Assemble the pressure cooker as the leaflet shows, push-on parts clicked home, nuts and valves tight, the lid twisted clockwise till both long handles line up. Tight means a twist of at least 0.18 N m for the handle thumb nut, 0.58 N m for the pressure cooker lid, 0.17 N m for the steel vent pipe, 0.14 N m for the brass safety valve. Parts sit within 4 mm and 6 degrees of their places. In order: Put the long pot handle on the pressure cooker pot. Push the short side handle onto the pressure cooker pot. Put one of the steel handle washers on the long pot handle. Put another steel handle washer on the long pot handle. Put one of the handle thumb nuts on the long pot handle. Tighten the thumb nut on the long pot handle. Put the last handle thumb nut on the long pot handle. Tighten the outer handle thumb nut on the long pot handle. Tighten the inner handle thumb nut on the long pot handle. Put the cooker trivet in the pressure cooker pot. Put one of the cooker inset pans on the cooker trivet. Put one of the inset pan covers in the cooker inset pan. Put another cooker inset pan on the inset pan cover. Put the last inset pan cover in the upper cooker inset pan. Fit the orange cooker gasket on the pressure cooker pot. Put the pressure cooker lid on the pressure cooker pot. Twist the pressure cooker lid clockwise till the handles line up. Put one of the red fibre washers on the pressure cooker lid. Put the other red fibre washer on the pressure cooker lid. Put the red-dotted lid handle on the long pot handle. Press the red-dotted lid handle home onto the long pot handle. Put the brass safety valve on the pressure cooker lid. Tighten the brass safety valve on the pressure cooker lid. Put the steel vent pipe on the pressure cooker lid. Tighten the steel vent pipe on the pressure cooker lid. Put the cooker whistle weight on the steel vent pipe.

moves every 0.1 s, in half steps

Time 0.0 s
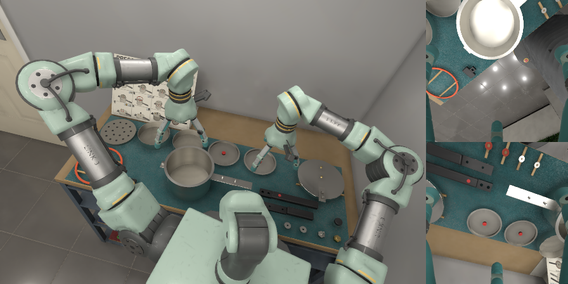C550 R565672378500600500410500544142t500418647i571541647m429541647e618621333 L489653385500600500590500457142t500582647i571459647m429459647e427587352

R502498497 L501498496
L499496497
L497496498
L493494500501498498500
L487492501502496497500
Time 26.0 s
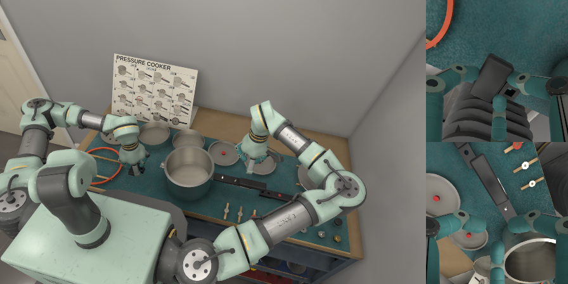C550 R549688382500600500404500471030t500477633i520511633m481511633e587633323 L444717397500600500571500571032t500522644i528484646m483494644e374658405

L558390561
L558406561
L547460552
L532516534t500478488i462524474m532507480
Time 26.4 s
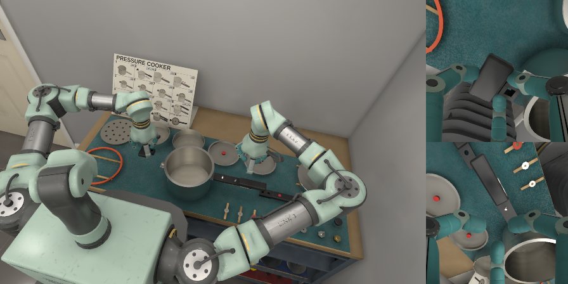C550 R549688382500600500404500471030t500477633i520511633m481511633e587633323 L454704407500600500571500571032t500522644i528484646m483494643e383646407

L513550516
L504546505
L497526501
hold
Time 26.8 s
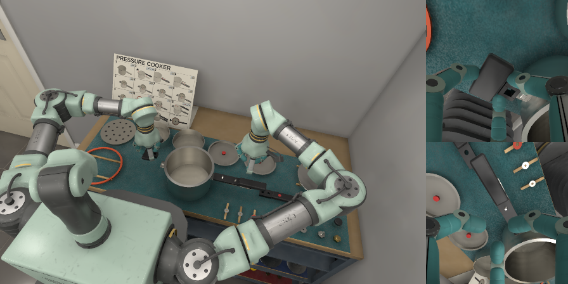C550 R549688382500600500404500471030t500477633i520511633m481511633e587633323 L456711408500600500571500571032t500522644i529485646m483494644e385651407

Li462524474m532506480
hold
hold
L508498491503498502500
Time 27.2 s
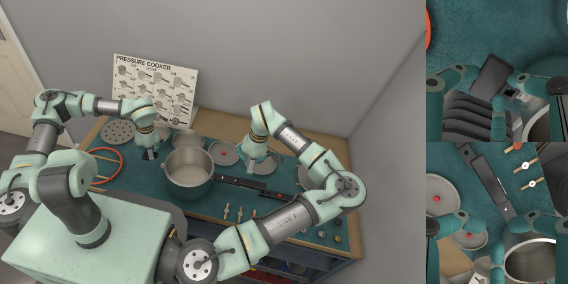C550 R549688382500600500404500471030t500477633i520511633m481511633e587633323 L456711408500600500571500571032t500522644i529485646m484494643e385651407

L521498483505498503500t500479489m532505481
L535498473505500506500
L541500472505500506500
L534504475
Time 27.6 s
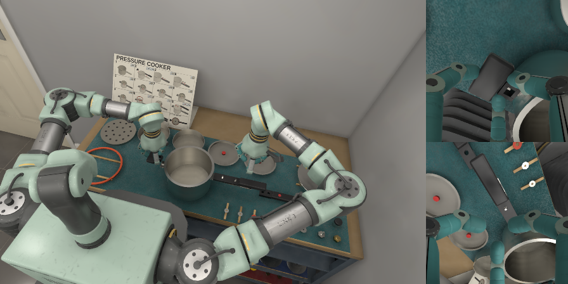C550 R549688382500600500404500471030t500477633i520511633m481511633e587633323 L462712404496600503570500571032t500522644i529485646m484493643e392650408

L525508481505500503500
Li461524473m531504482
L503502495
hold
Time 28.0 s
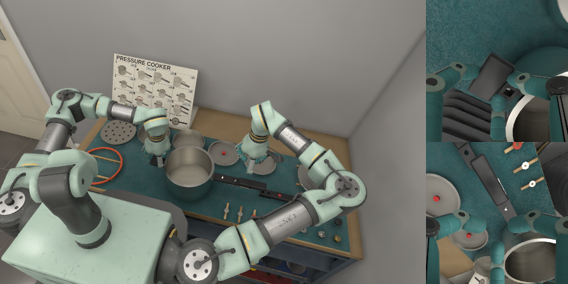C550 R549688382500600500404500471030t500477633i520511633m481511633e587633323 L464713403495600505570500571032t500522644i530486646m485493643e397651408

hold
L499500497498496499500
L499502497497492501500i459522473
L499504497497492501500
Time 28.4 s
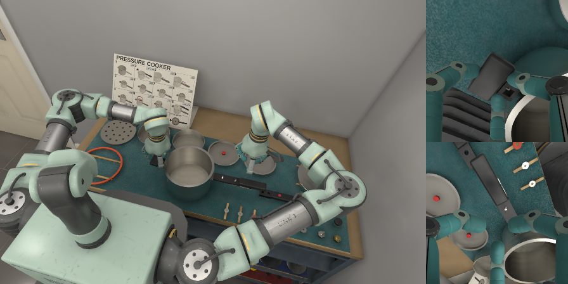C550 R549688382500600500404500471030t500477633i520511633m481511633e587633323 L464714403495600504568501573032t500522644i531486646m485493643e397651408

L498506499
L497508498t501480490m529505483
L497508498
L497506498
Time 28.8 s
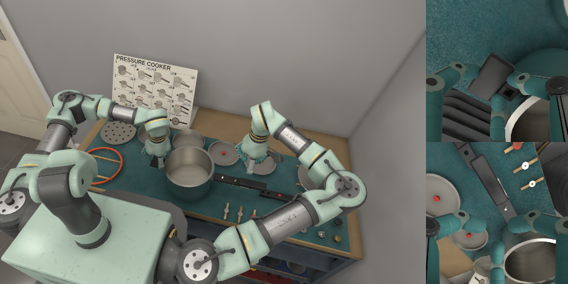C550 R549688382500600500404500471030t500477633i520511633m481512633e587633323 L464715402495600503567501574032t500521644i530486646m485493644e398652408

hold
hold
Lt501481490i459521472m529504483
hold
L498498499
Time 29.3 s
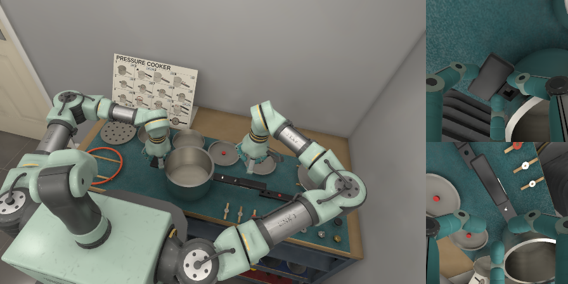C550 R549688382500600500404500471030t500477633i520511633m481511633e587633323 L464716402495600503567501574032t500521644i530485646m485493644e398653408

L498504499
L498510499
L498514499t501481490i459521472m529504484
L498514499t501481490
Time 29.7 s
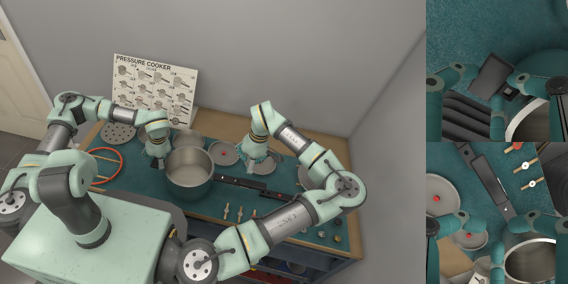C550 R549688382500600500404500471030t500477633i520511633m481511633e587633323 L464717402495600503567501574032t500521644i530485646m485492643e398654408

L497518498t501482491i458521472m528504485
L497522498t501482492
L497522498t500478488i459521475m529516478
L497520498
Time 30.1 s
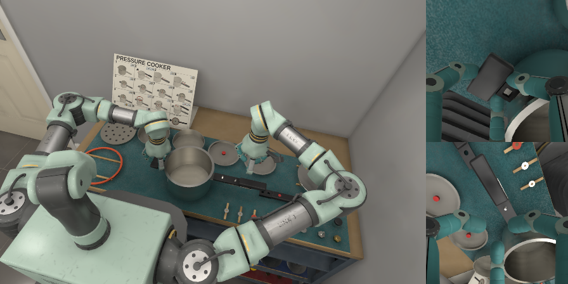C550 R549688382500600500404500471030t500477633i520511633m481511633e587633323 L465717402496600504567500574032t500521643i531485646m485492643e397654408

L497514498
L497504498
L497498498
L497492498
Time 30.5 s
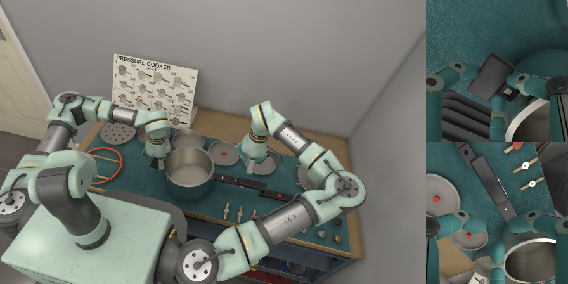C550 R549688382500600500404500471030t500477633i520511633m481511633e587634323 L464717402495600503568501574032t500521643i531485646m485492643e398654408

L497490498
hold
hold
hold
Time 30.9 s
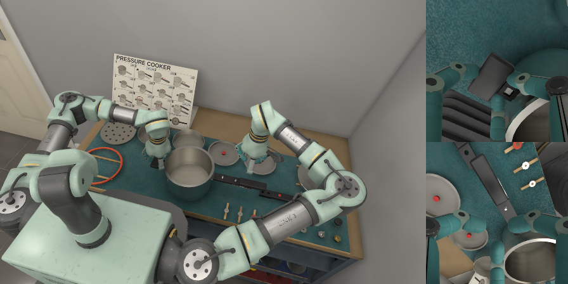C550 R549688382500600500404500471030t500477633i520511633m481511633e587633323 L464717402495600503568502573032t500521644i530485646m485493643e398653408

hold
Lt500482491i468516484m523511485
Lt500494498i488506497m508504496
Lt500501500i501500500m499500500
Lt500502500i501499500m498499500
Lt500502500i502498500m497499500
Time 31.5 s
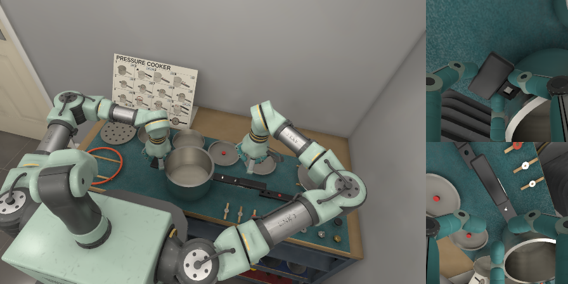C550 R549688382500600500404500471030t500477633i520511633m481511633e587633323 L464716402495600503568501574038t500524645i533484647m483492644e398653408

Lt500503500i502498500m497498500
Lt500512501i507494500m485490502
Lt500516501i505495500
Lt500513501i502497500m488492502
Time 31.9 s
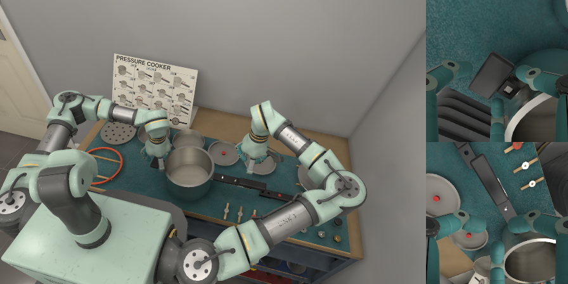C550 R549688382500600500404500471030t500477633i520511633m481511633e587633323 L464716402495600503567501574061t500537646i538479647m470484646e398653408

Lt500505501i497500500
R497498498 L498496499t500500501i496501500
R489506488 L498482499
R480518476 L497460501m499499500
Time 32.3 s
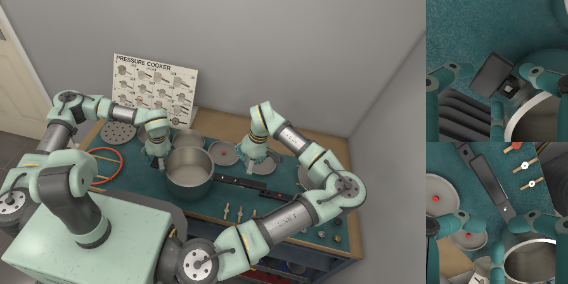C550 R548689381500600500404500471030t500477633i520511633m481512633e587634323 L464715403495600503567501574062t500539647i535480647m467481646e398653408

R463538458 L494428501498500496500
R452554443500502500500 L491404503496500495500
R439570427e508536496 L487388505496500492500
R433580420500504500500 L487390508496500492500
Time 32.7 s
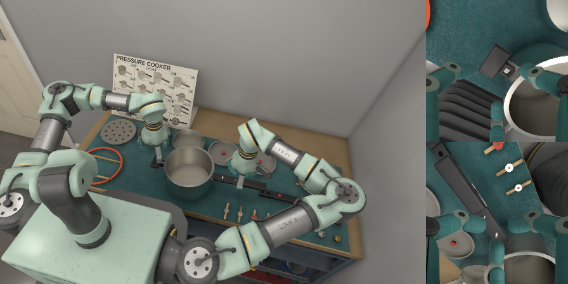C550 R540700371500600500404500472030t500477633i520511633m481512633e588639321 L463698404498600501568500574063t500539647i534480647m466481646e395643408

R440596428 L488412507
R455610445 L492438504497500498500
R474612470 L496468502
R487604487
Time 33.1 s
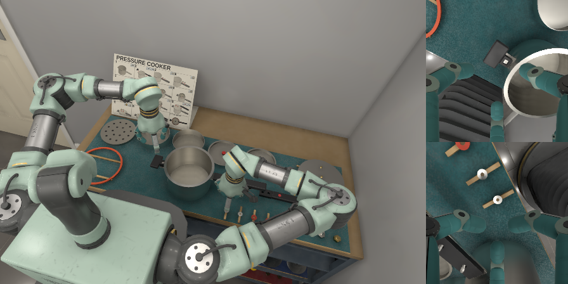C550 R532719363500600500404500473030t500477633i520511633m481512633e589649322 L462688405500600500567500574063t500539647i534480647m466481646e392636407

R495580497 L498496499
R498556496
R498526499
hold
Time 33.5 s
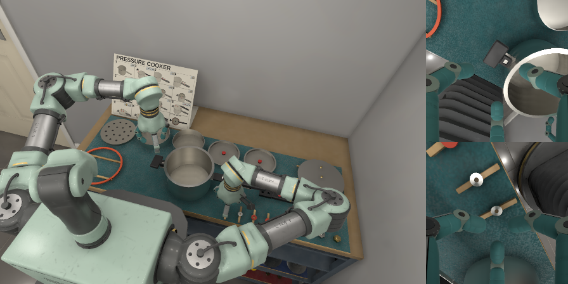C550 R532729362500600500404500473030t500477633i520511633m481512633e589656323 L462688405500600500567501574063t500539647i534480647m466481646e392635406

hold
hold
R499510497
R501526496
R499546494e497522505
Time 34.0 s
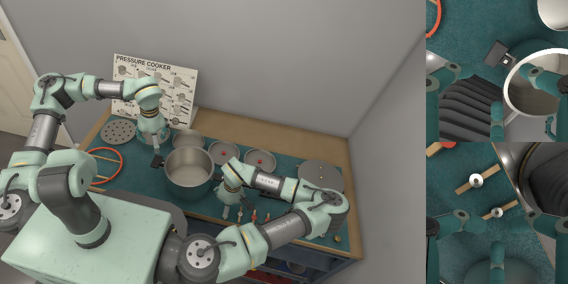C550 R533731362500600500404500473030t500477633i520511633m481512633e589657323 L462688405500600500567501574063t500539647i534480647m466481646e392635406

R499552494e495524507
R498546496
R498534499
R498516499
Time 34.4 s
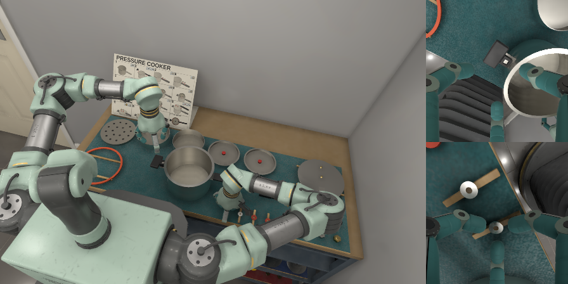C550 R533739362500600500404500473030t500477633i520511633m481512633e588661324 L462688405500600500567501574063t500539647i534480647m466481646e392636406

hold
hold
Rt500504500i497499501m504498500 Lt500496500i496502500m503502500
Rt500505500i496498501m504497500 Lt500488500i489506500m510506500
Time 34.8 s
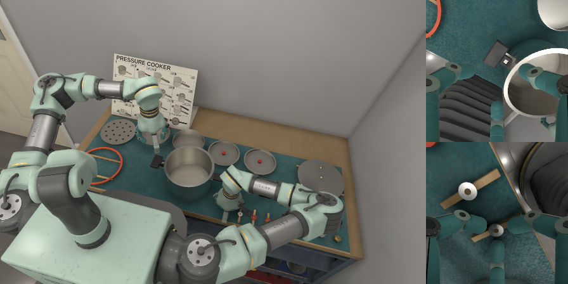C550 R533740362500600500404500473027t500479633i519511632m482511633e588661324 L462688405500600500567500574059t500537647i533481647m468482646e392635406

Rt500505500m504497500 Lt500488500i489506500
Rt500504500i496498500m505497500 Lt500488500i489507500m510506500
Rt500503500i496498500m505497500 Lt500488500i489507500m510506500
Rt500503500i496498500m505497500 Lt500488500i489507500m510506500
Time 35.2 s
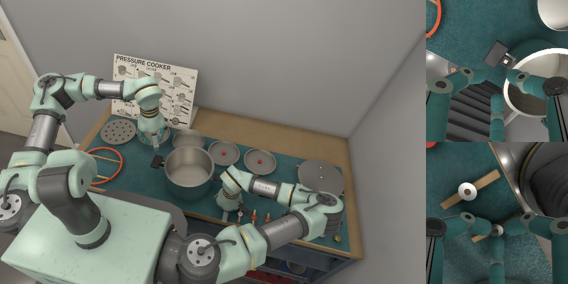C550 R533740362500600500404500473016t500484633i515509632m488507633e588661324 L462688405500600500567501574028t500521647i519489647m480489647e392636406

Rt500504500i496498501m505497500 Lt500494500i494503500m509505500
Rt500502500i496498501m501500500 Lt500496500i495503499m505502500
Rt500499500i496498500 Lt500497499i496502498m503501499
Rt500500499i499500500m501499499 Lt500491496i489506494m508504495
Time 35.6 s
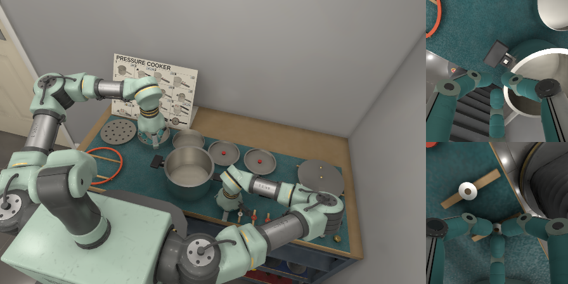C550 R533740362500600500404500473012t500485633i512507633m489507633e588661324 L462688404500600500567500574013t500514646i512493646m487492646e392636406

Rt500504498i495497497m506496496 Lt500499500i499500500m501501500
R498490499 Lt500502501
R498478499t500504498
R498454499
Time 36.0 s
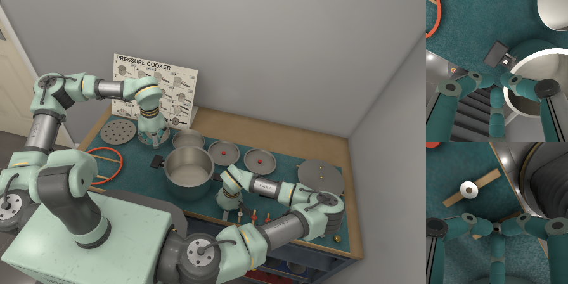C550 R533738362500600500404500473011t500485633i512506633m490507633e588661323 L462688405500600499567501574012t500514646i512493646m488493646e392636406

R498432499t500505497i494497496m506496496
R498412499500502500500i493497495m506495496
R498400499t500506496i492497494m507495495
R498392499
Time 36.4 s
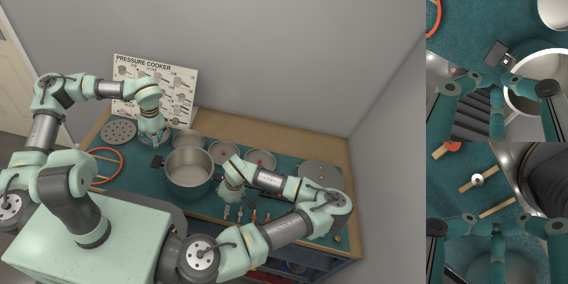C550 R533723362500600500403500474011t500485633i512506633m490507633e589654322 L462688404500600500567501574013t500515647i512493646m488493646e392635406

R497390505500502500500t500507495i491496493m508494494e497436501
R490392532500512500500
R483400564500526500500t500508494i489495492m509493493
R476426600500542500500
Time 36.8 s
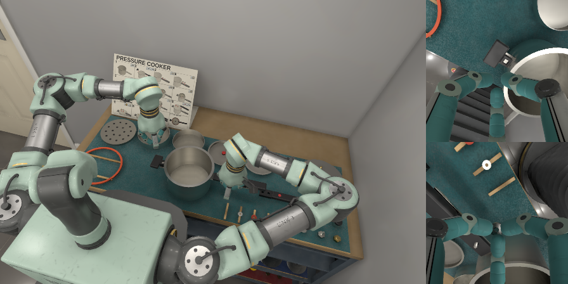C550 R531705369500600500401500483011t500485633i512506633m490507633e588643324 L462688404500600500567500574013t500515647i512493646m488493646e392636406

R471458616498550499500t500509494i488495491m510492492
R474506601500542500500i487494490m511492491
R481542570500530500500t500510493i486494490m512491491
R490556532t500511492i486493489m512491490
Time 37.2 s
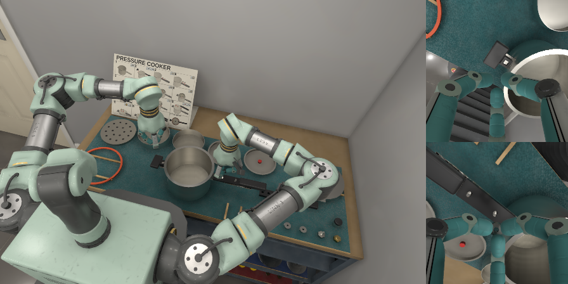C550 R528706386500600499400500508011t500485633i512506633m490507633e580643338 L462688405500600499567501574013t500515647i512493646m488493646e392636406

R496546509i485493488
R498524499t500512492i484493488m513490489
R499510497t500512491i484493487m514490488
Rt500513491i483492486m514489488
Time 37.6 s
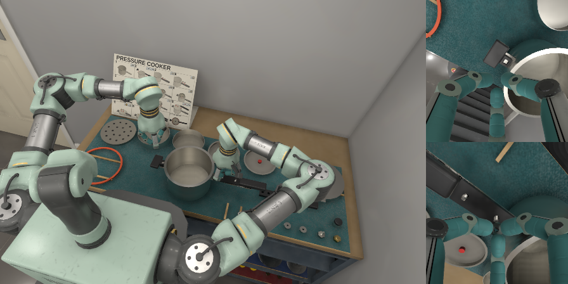C550 R528711386500600500400500509011t500486633i512506633m491507633e580647340 L462688404500600500568500574013t500515647i512493646m488493646e392635406

Rt500513490i482492485m515489487
hold
R497500498t500514489i481491484m516488486
R497510501497500498500
R497522501493500495500t500515489i480491483m517487485
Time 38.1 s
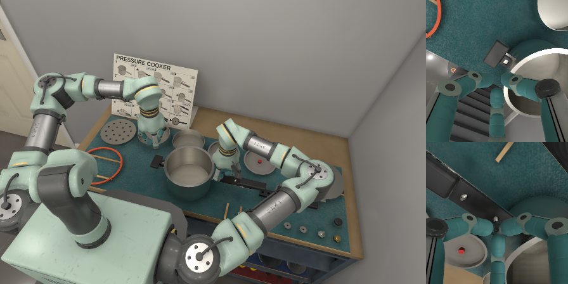C550 R528713386500600499400500508011t500486633i513506633m491507633e580647340 L462688404500600500567500574013t500515647i512493646m488493646e392635406

R499526502t500516488i479490482m517487484
R497524501
R498518499t500517487i478490481m519486483
R497516498t500517486i478490479m519486482
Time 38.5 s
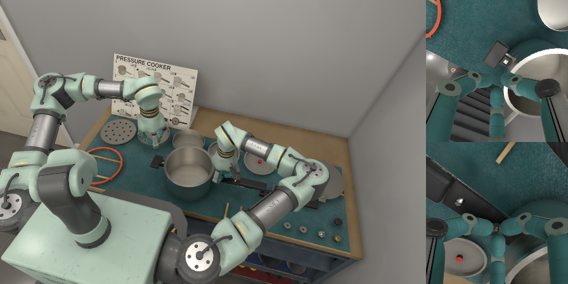C550 R528717387502600497400502508011t500486633i512506633m491507633e578649342 L462688405500600500567501574013t500515647i512493646m488493646e392636406

R499510497
R498504499t500518485i476489478m520485481
hold
Rt500519484i475488476m521485479
hold
Rt500515488i480490482m517487484
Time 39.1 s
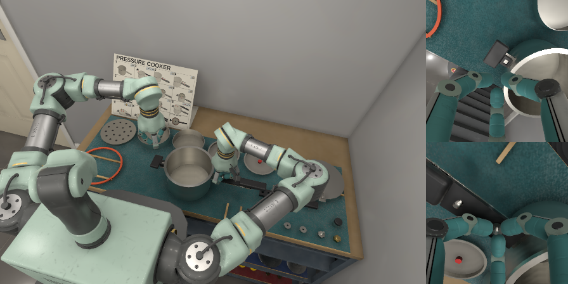C550 R528718387502600497400502509011t500486633i513507633m491507633e578650342 L462688405500600500567500574013t500515647i512493646m488493646e392635406

Rt500505497i492496495m507495496
Rt500499500i501500500m499500500
Rt500498500i502501500m498501500
Rt500496500i503502500m497502500
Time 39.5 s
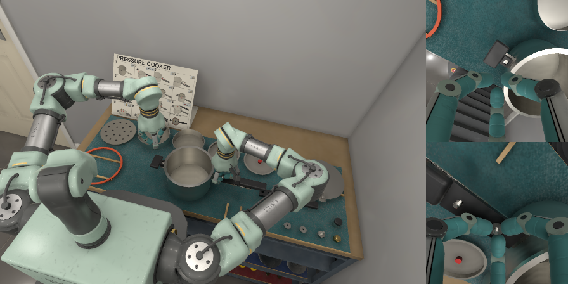C550 R528718387502600497400502508013t500485633i513507633m490507632e578650342 L462688405500600500567501574013t500515647i512493646m488493646e392636406

Rt500495500i504503500m496503500
Rt500490500i508506500m489506500
Rt500491500i508506500m488506500
Rt500492500i505503500m488505500
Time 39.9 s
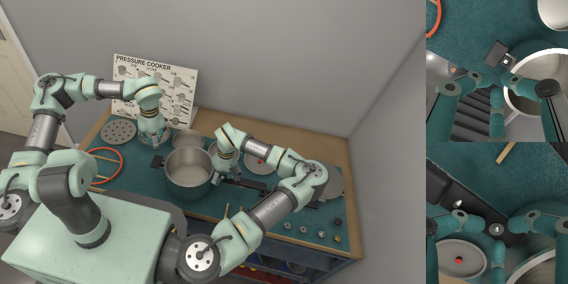C550 R528718387502600497400502508032t500475633i521512633m480512632e578650342 L462688405500600500567501574013t500515647i512493646m488493646e392636406

Ri501501500
R498496499t500499500i499499500m496501501
R498480499t500501500m502499501
R499460497t500505500m503498501
